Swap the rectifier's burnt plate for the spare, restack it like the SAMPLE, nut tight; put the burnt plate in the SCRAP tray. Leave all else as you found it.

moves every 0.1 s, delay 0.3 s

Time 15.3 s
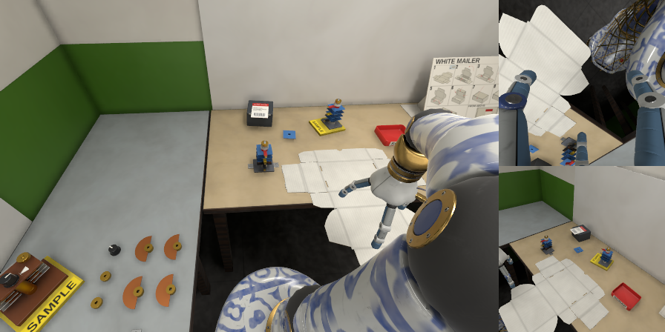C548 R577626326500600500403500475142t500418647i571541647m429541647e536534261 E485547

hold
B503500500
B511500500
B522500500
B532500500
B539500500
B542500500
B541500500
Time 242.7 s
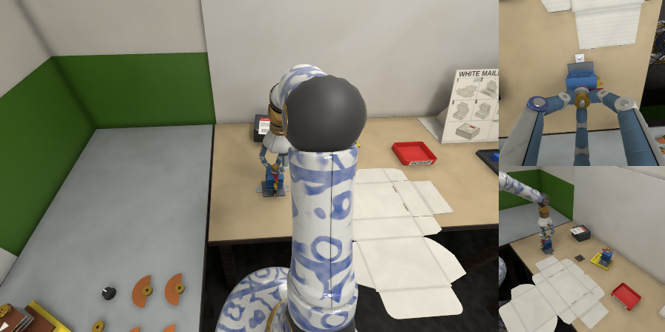C548 R522643381500600500447500415022t500481647i517510647m484509647e522544308 E485547

R497503496500520500500i481489489m518489489
R497504498500520500500i482491490
R498504498500520500500
R498504498499520500500m516491490
R498504499499520501500
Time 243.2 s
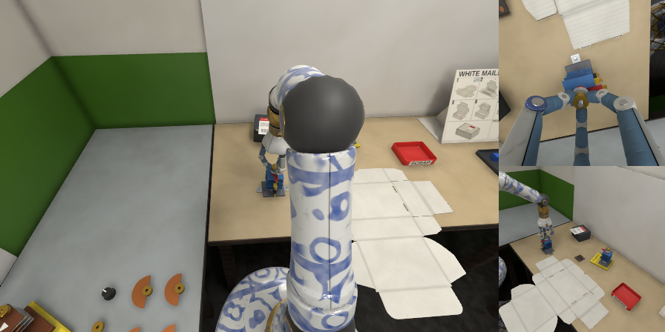C548 R522644381500600501427501432019t500481647i515507645m486507645e521544308 E485547

R498504499499520501500e493502502
R497503499499520500500
R497503499499520500500i483492491m515489491
R497504499500521501500
R497504499500521501500
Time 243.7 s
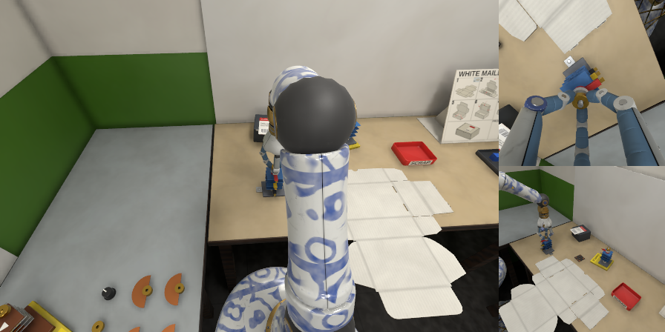C548 R522644381500600500408501462019t500480647i515507645m487508645e518544308 E485547

R497503499499520500500
R497503499499520500500t500518491i483493491m514488491
R497504499499520501500
R497504499500521501500
R497503500500521500500
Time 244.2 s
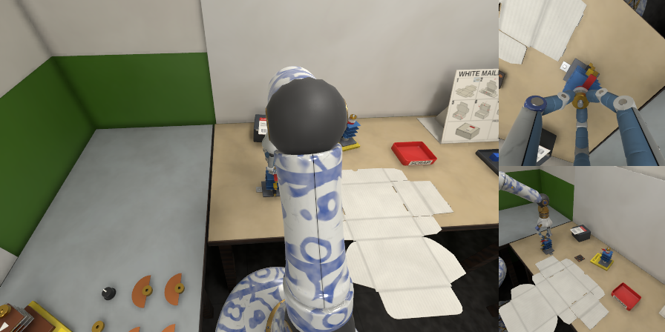C548 R522644381501600501400501497019t500480647i516506645m487508645e517545308 E485547

R497503500499520500500
R497503500499520501500
R498503500500521501500t500519491i483494491m513488491
R497503500500521501500
R497503500500520500500
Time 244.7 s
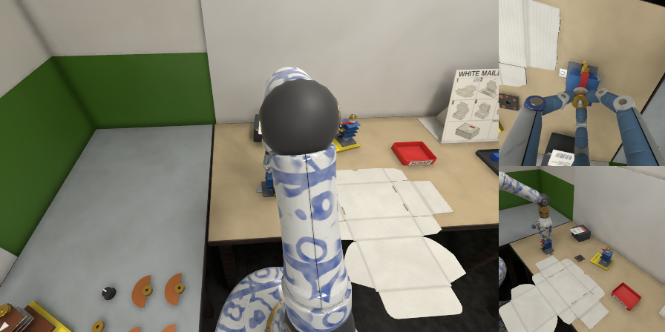C548 R522644382500600500405500532019t500480646i515506645m486507645e515545309 E485547

R497503500500520500500
R498503500500521501500e492503502
R498503501499521501500
R498503501499520500500
R498503501500520500500i483494492m513487491
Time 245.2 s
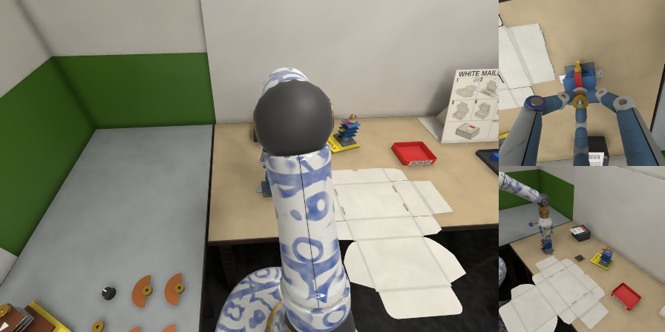C548 R522644382500600501423500564019t500480646i515506645m486507645e513546309 E485547

R498503501500521500500
R498503501500521500500
R498503501500520501500
R498503501500521501500
R498503501500521500500
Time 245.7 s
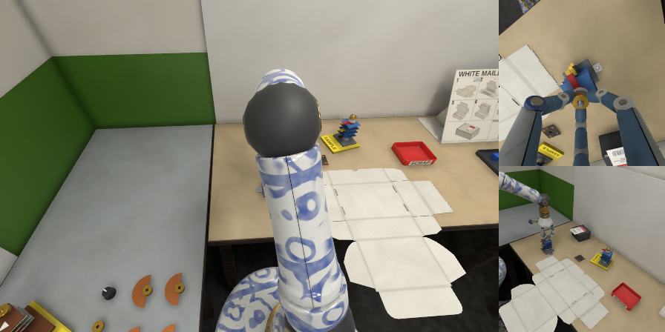C548 R522644382501600500451500587019t500480646i515506645m485506645e510547310 E485547

R498503501500520500500
R498503501500520500500
R498503501500521500500
R499503501500521500500
R499503501501521500500
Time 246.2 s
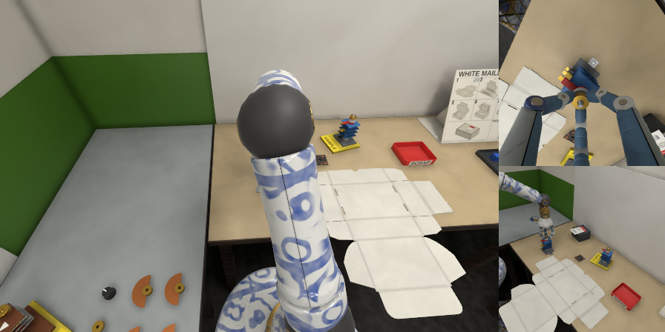C548 R523644382500600500485500599019t500480646i515506645m485506645e508547310 E485547

R499503502501519500500
R498503502500512500500
R498503502500506500500
hold
hold
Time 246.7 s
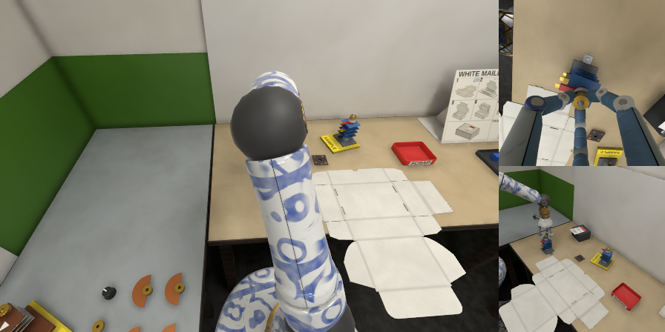C548 R523644382500600500516500599019t500481646i516506645m485505645e506548310 E485547

R498500500t500514493i486496494m510491494
R498498498t500505498i495499498m504497498
R498498498t500499500i501500500m499500500
R499497499i500499499m500500499
R499493500t500498500i500499499m500499499
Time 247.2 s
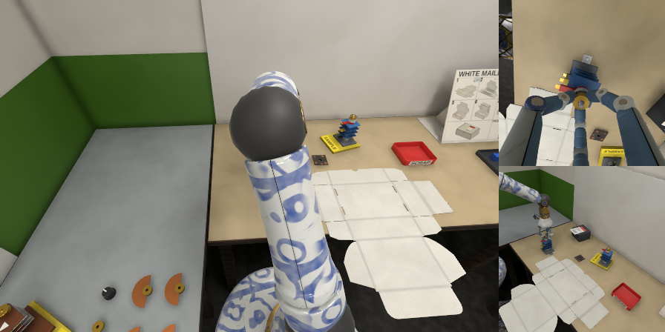C548 R523644381500600500518500598020t500481646i516507646m484506646e507547309 E485547

R500486500t500498500i501500500m500500499
R502477501500498500500t500495500i504502500m497502499e501497494
R506473504500495499500t500490501i509507501m491507501
R515481512501490498500t500485500i513510501m486511501
R525492520502485497500t500485500i514510501m486511501
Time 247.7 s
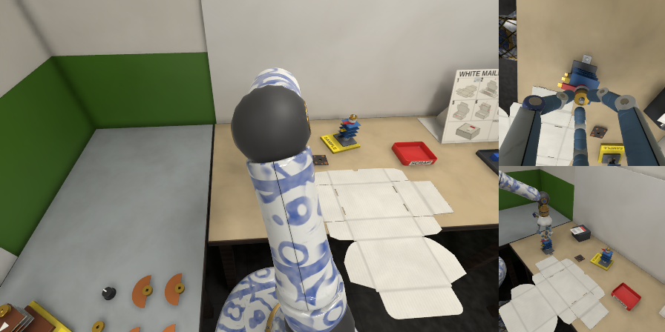C548 R523638381500600500517500599025t500477646i518508646m482507645e507546307 E485547

R530501523502482496500
R530504523502482496500i506504500
R530506523503482496500m498502500
R530507523504482497500m499501500
R529509522504482497500
